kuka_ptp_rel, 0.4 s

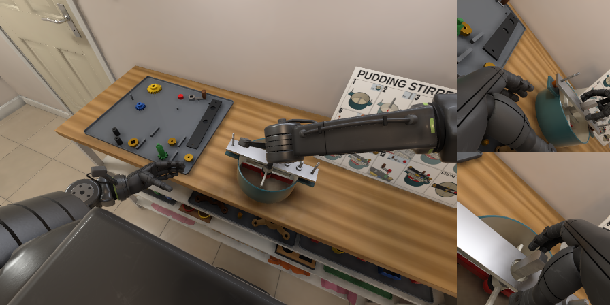R joints 102 7 -118 109 54 -71 115, 467 50 121, 0 2 -100, 100 0 0, 57, tips 13 5 105, 20 74 105, 6 74 105, -9 34 54, -18 34 48. L joints -44 13 37 128 103 -59 30, 299 266 126, 29 -96 -3, -89 -29 36, 81, tips 13 10 103, 18 -89 104, 3 -90 105, -11 -90 102, -24 -88 86. Torso joints 777. Base. Camera 119 32 587, 54 24 -81, 41 -91 0

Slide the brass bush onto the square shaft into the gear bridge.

R: PTP_REL {A1 6.32, A2 1.58, A3 3.80, A4 1.77, A5 7.45, A6 -1.16, A7 -3.60}
R: SET_ring({ring_x 0.0, ring_y 0.2, ring_z 1.2})
R: SET_little({little_x 0.1, little_y 0.1, little_z 1.0})
L: PTP_REL {A1 -0.01, A2 0.07, A3 0.07, A4 0.11, A5 0.00, A6 0.01, A7 0.18}
SET_torso({t1 -0.9})
